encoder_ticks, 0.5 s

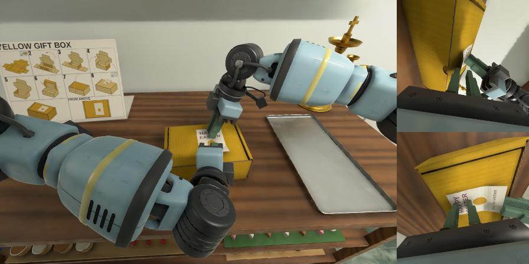R joints 126 30 -90 83 -76 79 -36, 589 -106 98, 1 30 -95, -100 3 -1, 20. L joints 129 3 -109 118 -161 89 26, 502 -93 108, 89 -29 -34, 36 -1 93, 15. Torso joints 340. Base. Head -8 41. Camera 219 -12 428, 74 -11 -66, -14 -99 0
3485,2394,1029,2991,1181,2944,1634,20,3515,2085,809,3395,215,3062,2346,15,340,0,0,2048,1954,2519

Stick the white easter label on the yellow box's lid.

3506,2417,1025,3052,1187,2943,1673,20,3586,2137,859,3495,397,3044,2371,32,341,0,0,2048,1953,2519
